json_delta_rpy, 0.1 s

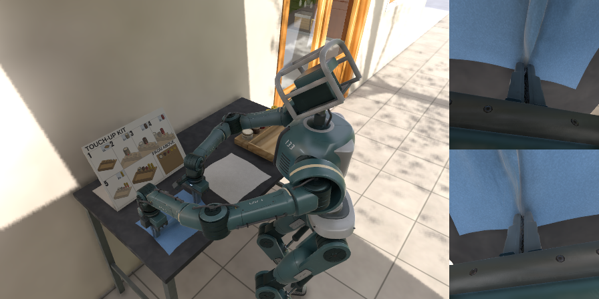R 470 16 23, 0 0 -100, 84 -55 0, 2. L 592 204 24, 0 0 -100, -83 55 0, 3. Base. Camera 228 949 1014, 10 -79 -60, -99 -12 -1

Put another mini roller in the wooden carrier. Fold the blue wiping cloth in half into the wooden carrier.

{"right": {"position": {"x": 0.0, "y": -0.3, "z": 19.8}, "grip": 0.03}, "left": {"position": {"x": 0.1, "y": 0.0, "z": 19.7}, "grip": 0.05}}
